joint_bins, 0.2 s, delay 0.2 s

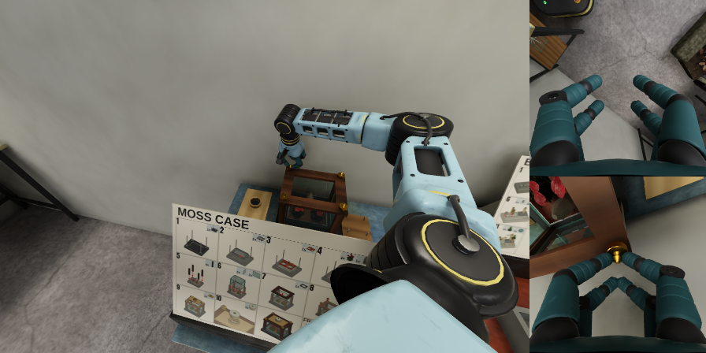R joints 91 72 -102 88 71 -78 0, 503 -497 215, 12 -32 -94, 94 34 1, 9, tips 18 -13 130, 19 12 129, -19 6 130, -19 -6 130. L joints 123 76 -121 103 -83 89 109, 442 395 296, 1 0 -100, 10 100 0, 36, tips 19 26 131, 19 -26 131, -19 -26 131, -19 26 131. Torso joints 794. Base. Head -39 44. Camera 114 -48 698, 56 -45 -69, -62 -78 0

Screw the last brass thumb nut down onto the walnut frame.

121 112 136 97 142 108 185 0 128 128 128 128 128 128 128 128 128 128 128 128 128 128 128 128 128 128 128 81 128 128 128 128 128 128 128 128 128 128 128 128 128 128 128 128 128 128
